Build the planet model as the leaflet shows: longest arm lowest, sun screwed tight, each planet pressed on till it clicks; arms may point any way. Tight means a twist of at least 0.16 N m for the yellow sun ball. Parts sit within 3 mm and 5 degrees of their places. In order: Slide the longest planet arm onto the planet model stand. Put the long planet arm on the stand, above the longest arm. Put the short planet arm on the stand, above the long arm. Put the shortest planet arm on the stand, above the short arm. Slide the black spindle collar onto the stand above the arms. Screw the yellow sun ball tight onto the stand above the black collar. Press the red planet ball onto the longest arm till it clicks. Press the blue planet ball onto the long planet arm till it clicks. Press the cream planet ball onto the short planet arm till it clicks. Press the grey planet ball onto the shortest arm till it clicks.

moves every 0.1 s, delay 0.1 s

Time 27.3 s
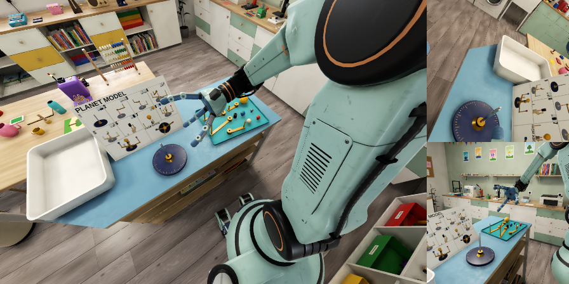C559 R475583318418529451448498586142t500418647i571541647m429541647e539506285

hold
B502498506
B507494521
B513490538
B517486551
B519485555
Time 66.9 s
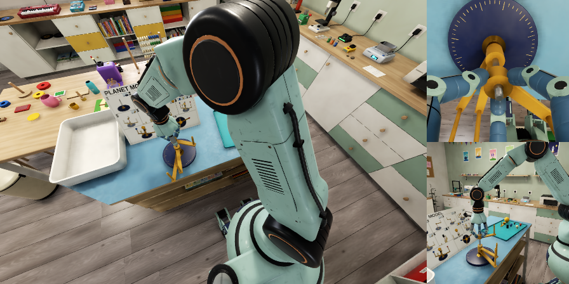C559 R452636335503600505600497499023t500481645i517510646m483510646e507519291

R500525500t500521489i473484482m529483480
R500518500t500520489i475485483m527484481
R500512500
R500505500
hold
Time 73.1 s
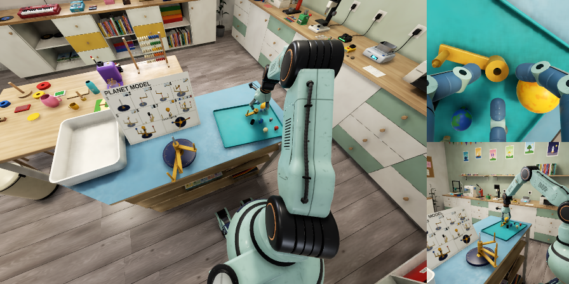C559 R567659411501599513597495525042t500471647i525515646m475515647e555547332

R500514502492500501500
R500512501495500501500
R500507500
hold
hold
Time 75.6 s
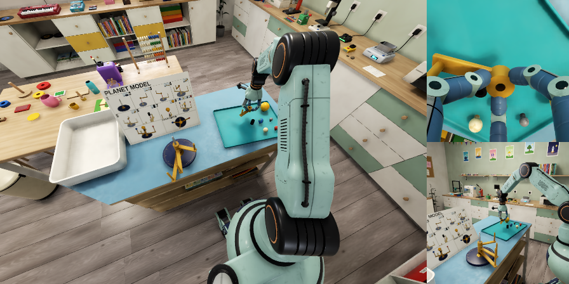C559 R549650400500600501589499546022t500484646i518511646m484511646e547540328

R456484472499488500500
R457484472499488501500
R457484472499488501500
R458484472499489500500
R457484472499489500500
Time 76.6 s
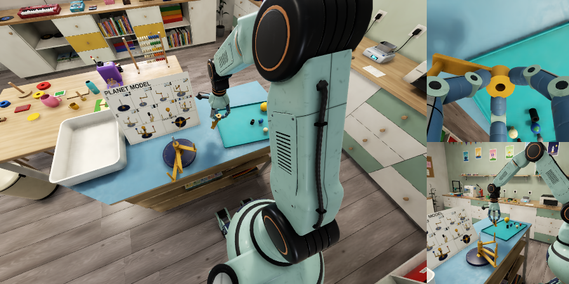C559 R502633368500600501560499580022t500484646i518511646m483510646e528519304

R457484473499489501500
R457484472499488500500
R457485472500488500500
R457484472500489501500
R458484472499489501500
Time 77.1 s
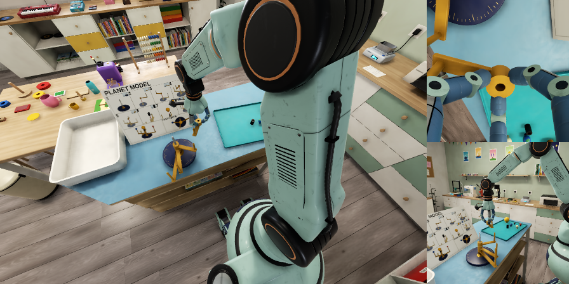C559 R478624352500600501541499591022t500483646i518511646m483510646e522514294

R459485474499489500500
R460486475499489500500
R465488477499491501500
R472489481500493501500
R480492487500494501500
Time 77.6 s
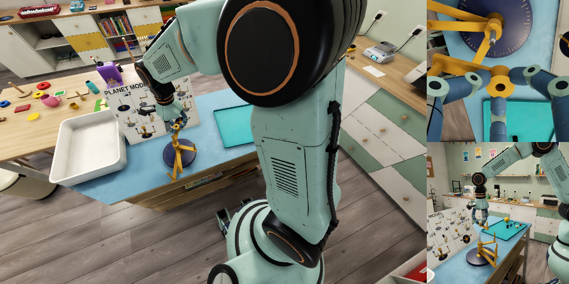C559 R457616338500600500523500597022t500483646i518511646m483510646e516513288

R486495492499496500500
R493498496
hold
R500500500500500501500
hold
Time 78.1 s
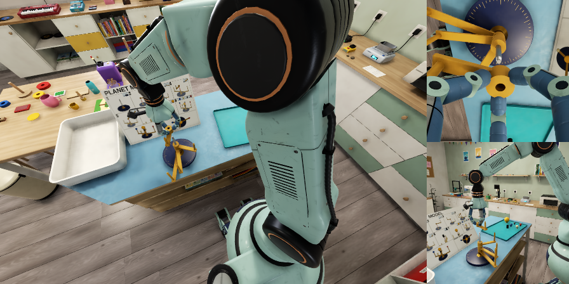C559 R452614335500600500518500598022t500483646i518511646m483510646e514514287

hold
R500508500
R500516499501500499500
R500520499
R500519499
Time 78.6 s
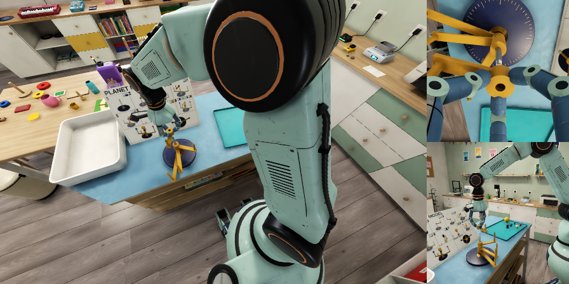C559 R452619335500600501518499598022t500483646i518511646m483510646e513514287

R501516499
R500512500
R500510500
R500511500
R500515500t500527483i463480471m535477470
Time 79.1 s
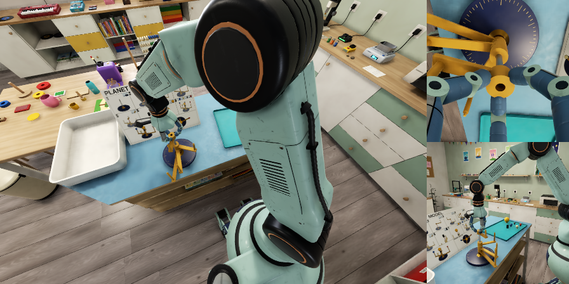C559 R452627335501600501518499598022t500483646i518511646m483510646e510517289

R500520500
R500523500
R500524500
R500519500
R500513500
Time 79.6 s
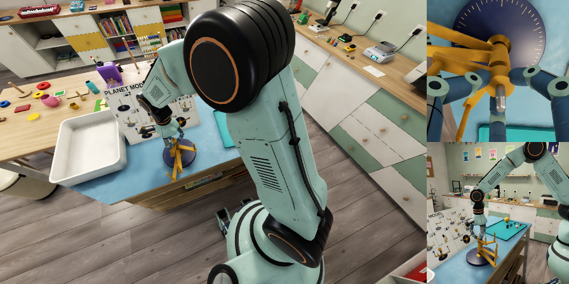C559 R452638335501600501518499598022t500483646i517511646m483510646e506520293

R500506500
hold
hold
Rt500515493i480488489m521488488
Rt500500501i499500500m501500500
Rt500498500i502501500m498501500
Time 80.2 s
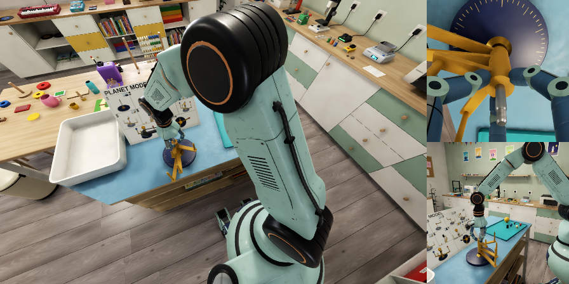C559 R452641335500600501518499598022t500483646i517511646m483510646e505522294

Rt500496500i503502500m497502500
Rt500492499i506503499m494503499
Rt500491500i506503500m494503500
Rt500494500i503501500m496502500
Rm499501500
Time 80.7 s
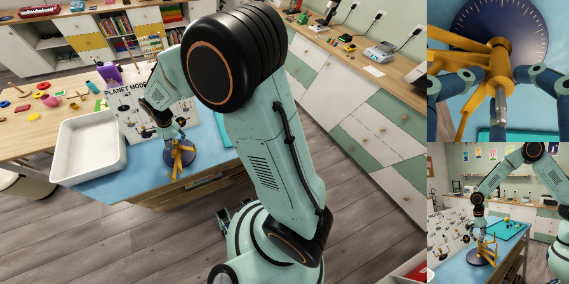C559 R452641335501600501518499598037t500474646i523514646m477513646e505522294

hold
hold
R500495500500499500500
R501487500500497500500
R504479502501494500500
R510473504501490500500
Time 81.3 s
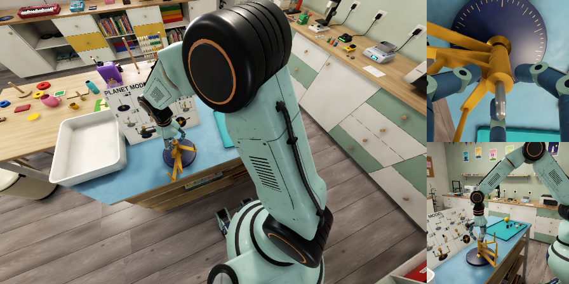C559 R452638335500600501516499599040t500472646i524514646m476514646e506521293

R521476509503488501500
R535487516505486501500
R543499520506486501500
R546507522507487501500
R548511522507487501500
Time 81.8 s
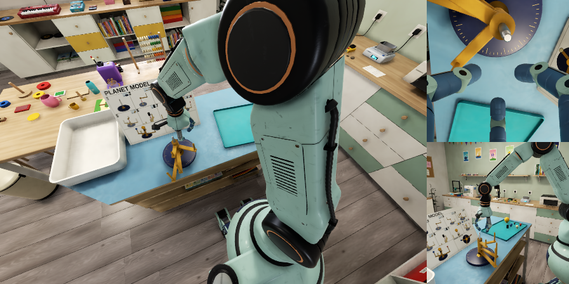C559 R466629342497600508493492599040t500472646i524514646m476514646e518513289

R548512522507488501500
R548512523508488500500
R547512522507488499500
R547511522507488498500
R547511523506488497500
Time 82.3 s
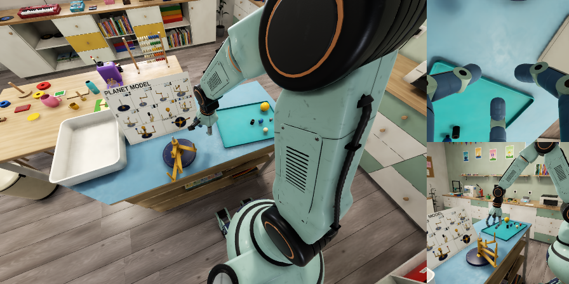C559 R492636355492598520470479593040t500472646i524514646m476514646e528511291

R548512523505488496500
R547512523505488495500
R548512523505488495500
R547512523504489494500
R547512523503489493500
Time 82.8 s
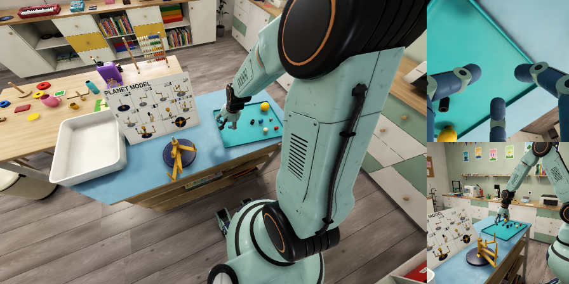C559 R518642368493596528448473581040t500472646i524514646m476514646e535513298

R547511523502488493500
R547511522502488492500
R546512522502489492500
R542511521501490493500
R535509518501492494500
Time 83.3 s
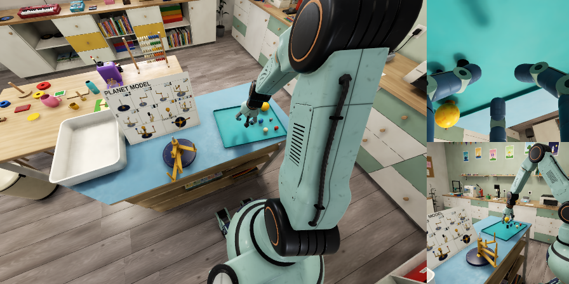C559 R544648381499595531429477566040t500472646i524514646m476514646e543519308

R527507513501494495500
R519504508501496497500
R511502505501497498500
R504501502
hold
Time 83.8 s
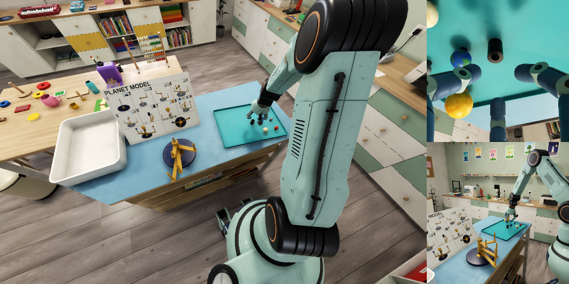C559 R558651387502595532420482558040t500472646i524514646m476514646e548523313

R500500500
hold
R500505501499500500500t500502499i497498499m503498499
R500513502497500500500t500512496i485491494m515491494
R500521502496500500500t500504499i495497498m505497498
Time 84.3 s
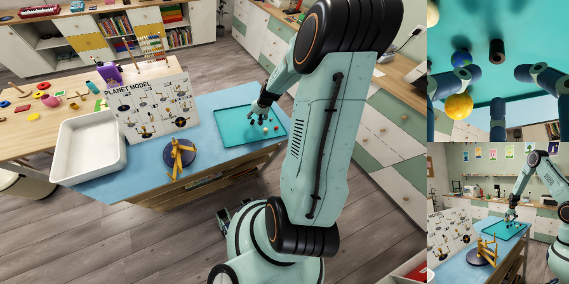C559 R558653388502595531420483558037t500473646i523513646m477513646e549524314

R500526503496500500500t500513495i484490492m516491492
R500525502497500500500t500499501i500500501m500500501
R500519501498500500500t500495503i508504504m492504504
R500512500t500491504i513507507
Ri518509510
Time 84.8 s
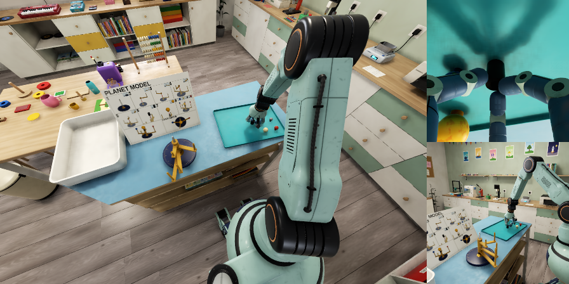C559 R558663389502597526420486559018t500478645i507506637m483509644e549532322

R501509501i523510512
Ri527511514m499501501
Ri530512514
R501507501i533514514
R502504501i537515514
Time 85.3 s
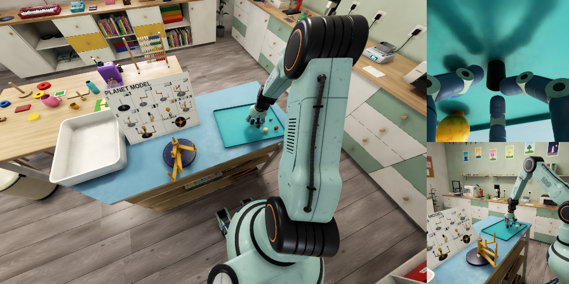C558 R558663389502597526420486559024t500475646i507507638m478512647e549532323

R503501502i538516514
R504499501i537516511
R503499500i534513508
R502495502i503500500
R499489500i482492496
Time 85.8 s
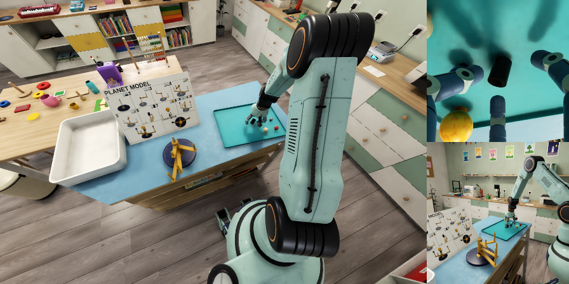C559 R560661389502597525420486559051t500475646i545522652m478512647e550531321

R497489498i478491496
R496492498i485494496
R498497499
Ri497499499
hold
hold
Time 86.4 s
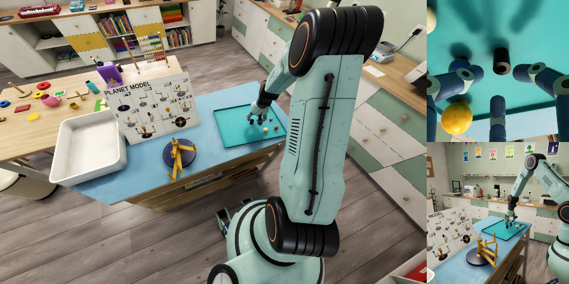C559 R558657388502597525420486559035t500475646i523513647m478512647e549528318

R498504500t500498500i501501500m498501500
R496508501
R496510501
R498510500i501500500
R499509500
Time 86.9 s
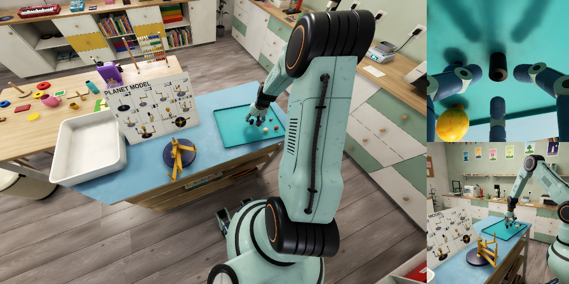C559 R557660389502597525420486559038t500473646i523514647m476513647e549530320

R500510500
R500510500
R500509500
R500505500
R500502500
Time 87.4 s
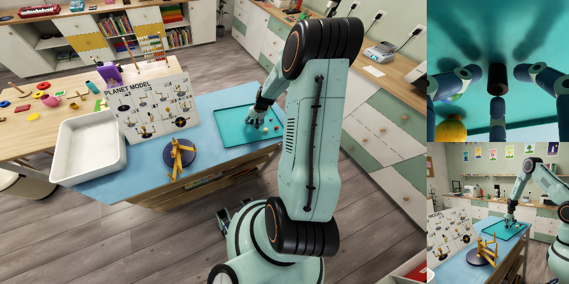C559 R557665389502597525420486559039t500473646i524514647m476514647e549533323

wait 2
Rt500505500i495497500m505497500
hold
Rt500505500i495497500m505497500
Rt500505500i495497500m505497500
Rt500505500i495497500m505497500
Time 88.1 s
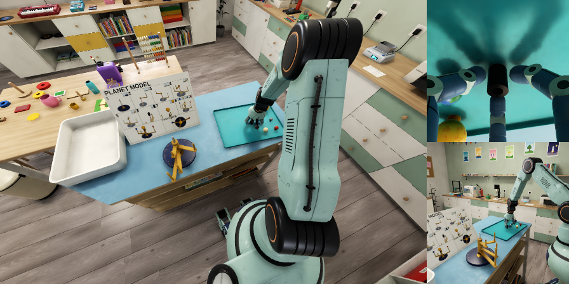C559 R557666389502597525420486559029t500478646i519511647m481511647e549533323

Rt500505500i495497499m505497499
Rt500505500i495497499m505497499
Rt500501500i498499499m502499499
Rt500511494i485491491m516491491
Rt500522486i472484479m529484479
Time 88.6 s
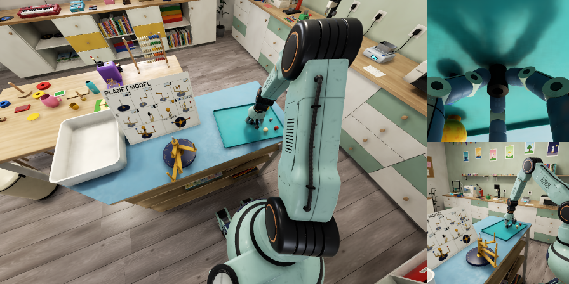C559 R557666389502597525420486559019t500483647i515509647m485509647e549533323

R499499500t500530480i464479469m535480469
R495495498500499500500t500528481m534480471
R490491495500498500500m532480472
R482487490499495500500i467479471
R473485486499493500500
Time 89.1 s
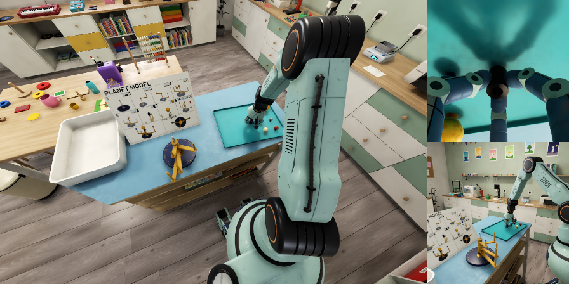C559 R555664388502597525419486558014t500485645i512508645m488508645e548532321

R464483483499491500500
R459481480499489500500
R457480478499488500500
R457479478499489500500
R456479478498489500500
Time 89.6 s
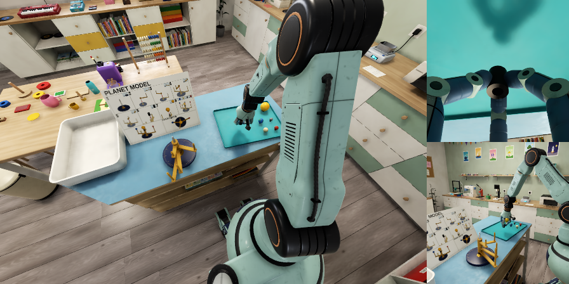C559 R535654378498597524410487542014t500485645i512508645m488508645e539522311

R456479478499488501500
R456479478499488501500
R456479478499489500500
R455479478499489500500
R456480478499488501500i467478471m531479473
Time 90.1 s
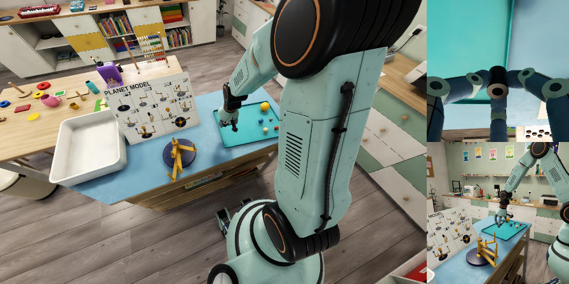C559 R511642365493597522403488522014t500485645i512508645m488508645e532514298

R457480478499488501500
R456479478500488501500
R455479478500488501500
R456479479500489501500
R456479479500489501500
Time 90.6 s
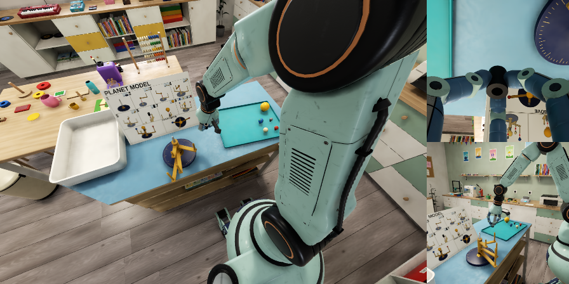C559 R487630353488597520401488500014t500484645i512508645m488507645e528509287

R456480478500488501500
R457480479500488501500
R459480480500489501500i468477471
R464483483500491501500
R470486486500493501500
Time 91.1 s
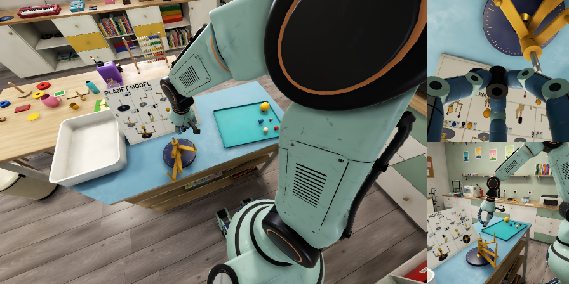C559 R463619340484597518403487479014t500484645i512508645m488507645e525507281

R478490489500494501500
R486494493500496501500
R493497497500498501500
hold
hold
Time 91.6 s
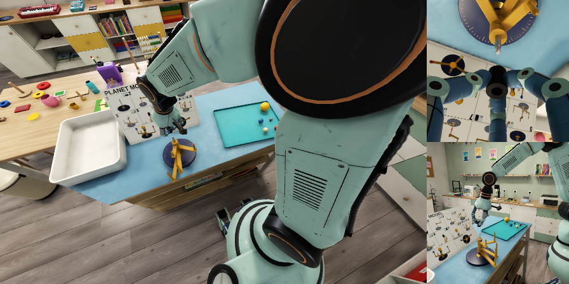C559 R452614335481597517406487470014t500484645i512508645m488507645e523507279

hold
R500505500498500498500
R499509501497500496500
R497513502496500495500
R497515502495500494500
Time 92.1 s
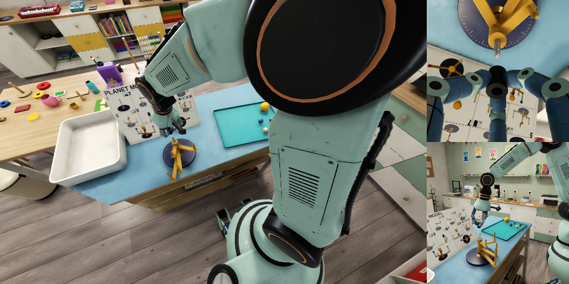C559 R452617335485598514405489470014t500484645i512508645m488507645e521509281

R499516502496500495500t500529481i469477471m530479474
R500516501
R500514500
R500512499
R500510500500500500500
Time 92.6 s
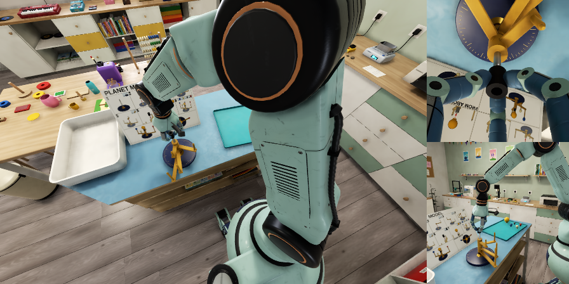C559 R451625336490599509405493470014t500484645i513507645m488507645e515513286

R500511500
R500515500
R499518500
R499516500
R500512500
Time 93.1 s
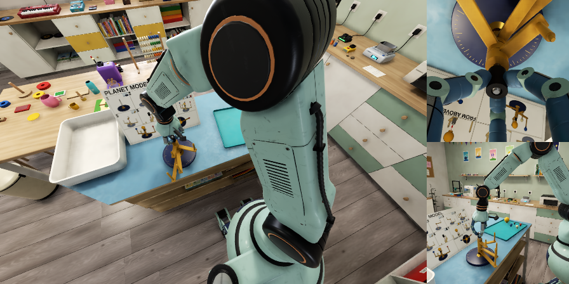C559 R451633335490599509405493470014t500484645i513507645m488507645e512515289

R500506500
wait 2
Rt500523487i474482480m523484483
Rt500508497i491493495m509494496
Rt500499500i501500500m499500500
Rt500497500i503501500m498501500
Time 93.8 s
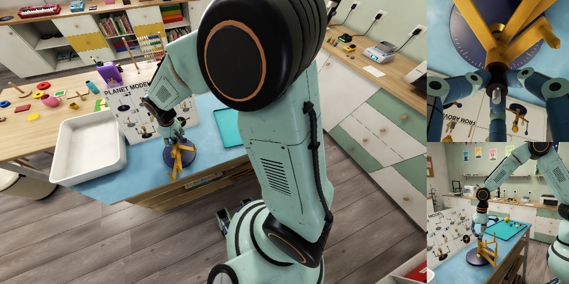C559 R451635336490599509405493470015t500483646i513507646m488507645e511516290

Rt500496500i504502500m496502500
Rt500482500i516509500m483510500
Rt500474500i523514500m477513500
Rt500482500i518511500m482511500
Ri509506500m490506500
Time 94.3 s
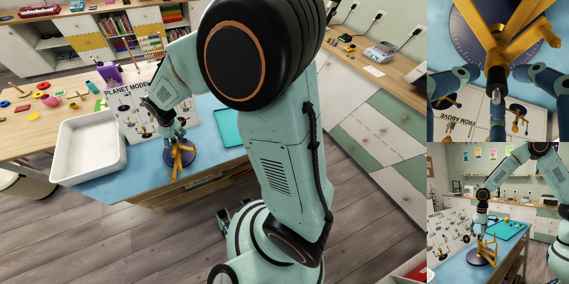C559 R451635335490599509405493470048t500465646i527515646m473515646e511516290

hold
hold
hold
R500498501
R501491501
R504485502500499500500
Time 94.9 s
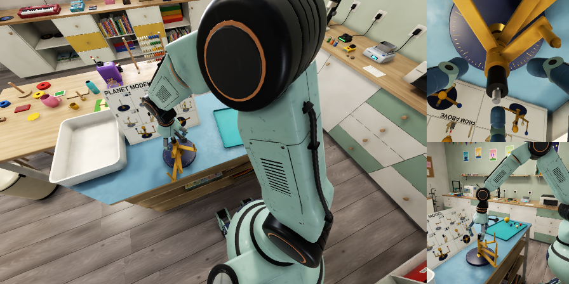C559 R452635336490599509405493470068t500458646i536521646m464521646e511516290

R514485508501499500500
R526490515503499499500
R537498521504499499500
R544505525504499499500
R546507527504499499500
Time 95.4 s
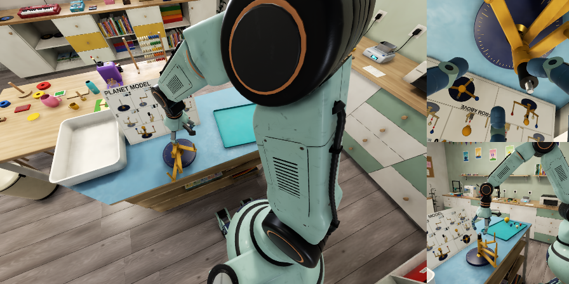C559 R462629342490599512405495469068t500458646i536521646m464521646e518512288

R547508527505499499500
R546507527505499499500
R546507527505499499500
R547508527505499498500
R546508526505499498500
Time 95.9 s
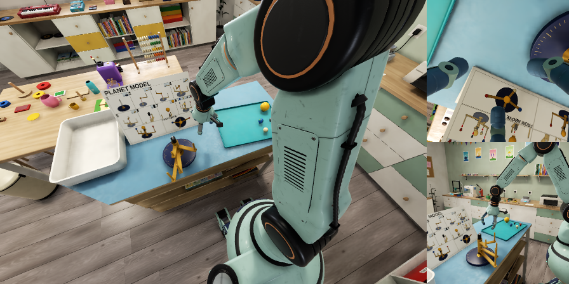C559 R488633357491597520406498466068t500458646i536521646m464521646e527511291

R546508526504499498500
R547508527504499498500
R546507528504499498500
R546507528504499497500
R546508527503499497500
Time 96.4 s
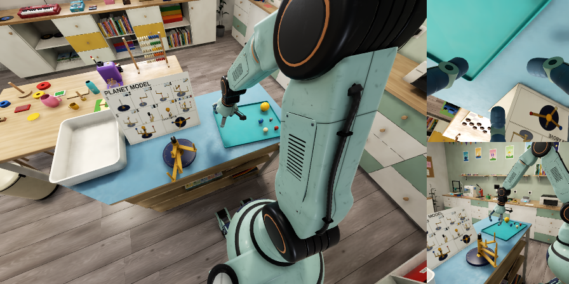C559 R513637373492596527407503464068t500458646i536521646m464521646e534513298

R547508527503499497500
R547507527502499496500
R547507527502500496500
R546508527502500496500
R546508528502499496500
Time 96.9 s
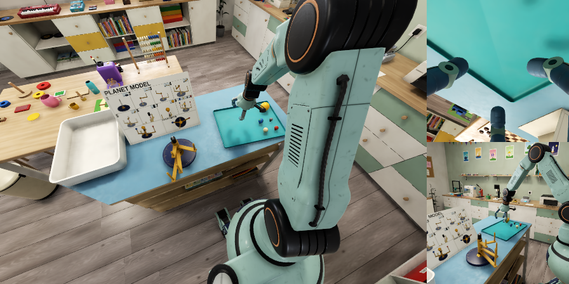C559 R539642388497595531408509463068t500458646i536521646m464521646e542519308

R545507528502499496500
R546507527502499496500
R546507526502500496500
R544507526502500496500
R538506523502500496500
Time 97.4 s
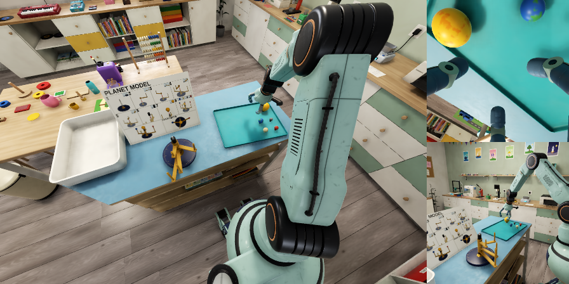C559 R564646403503594534409517461068t500458646i536521646m464521646e552528318

R530505518501500497500
R522503513501499498500
R515502509
R507501504501500499500
R502501501
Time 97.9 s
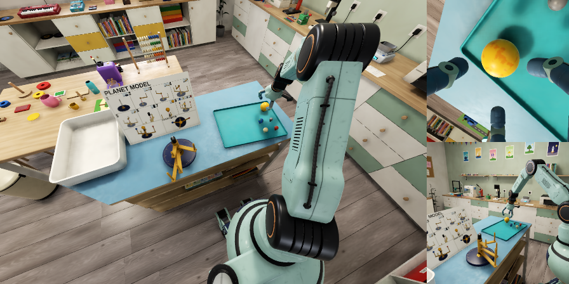C559 R580648413506593535411521460068t500458646i536521646m464521646e558536324

hold
hold
R500502501497500500500
R500505503494500501500
R500509505492500502500
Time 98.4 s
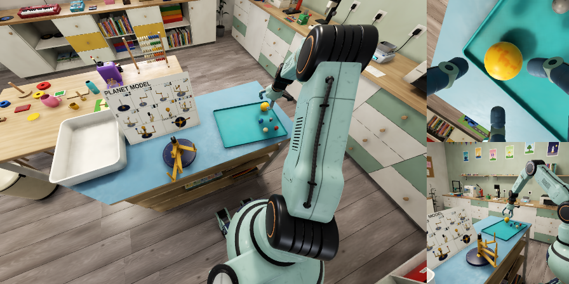C559 R580649413507594534411521460068t500458646i536521646m464521646e559536325

R500512506490500502500
R501514508487500503500
R501515508486501503500
R501516506487500502500
R500516505489500502500
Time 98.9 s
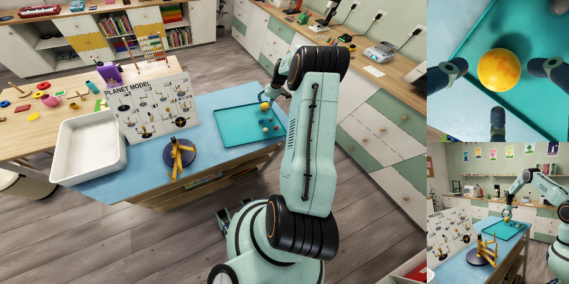C559 R581655416503599513410508458068t500458646i536521646m464521646e561550333

R500515503492500502500
R500512501495500501500
R500507500
hold
hold
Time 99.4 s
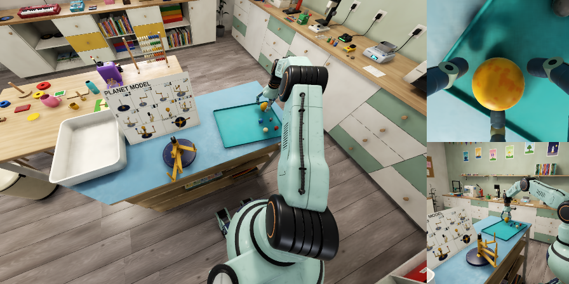C559 R580662417500600500410500457068t500458646i536521646m464521646e563564339

hold
Rt500505500i496497500m504498500
hold
hold
Rt500504500i496498500m504498500
Rt500504500i496498500
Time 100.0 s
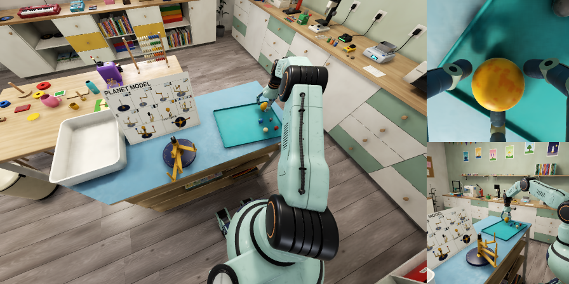C559 R580662417500600500410500457060t500462646i533519646m467519646e563564339

Rt500504500i496498500m503498500
Rt500504500i496498500m503498500
Rt500499500i501500500
Rt500502499i497498499
Rt500507498i491495497m508496498
Rt500512497i486492495m512493496
